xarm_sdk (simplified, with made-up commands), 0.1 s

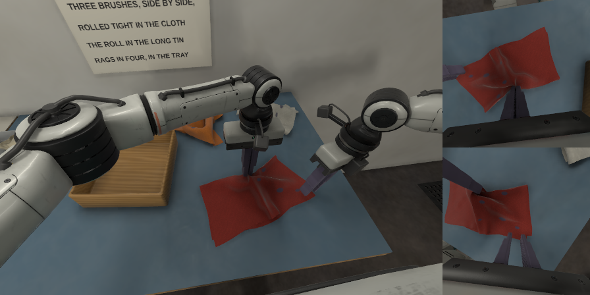R 358 -292 46, -1 18 -98, 27 -95 -18, 23. L 435 -139 54, -5 0 -100, 3 100 0, 2. Base. Head -10 50. Camera 146 -14 519, 63 -11 -76, -18 -98 0
right.set_servo_cartesian([358.0, -292.3, 45.8, -169.9, -2.1, 15.8])
right.set_gripper_position(155)
left.set_servo_cartesian([435.3, -139.3, 54.0, 179.9, -3.0, 178.1])
left.set_gripper_position(13)
base.move(0.0, 0.0, 0.0)
head.move(-10.1, 49.9)

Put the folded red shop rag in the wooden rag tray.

right.set_servo_cartesian([339.6, -266.4, 50.9, -172.1, -4.4, 16.0])
right.set_gripper_position(188)
left.set_servo_cartesian([435.2, -139.4, 54.3, 179.9, -3.0, 178.1])
left.set_gripper_position(20)
head.move(-10.2, 49.9)
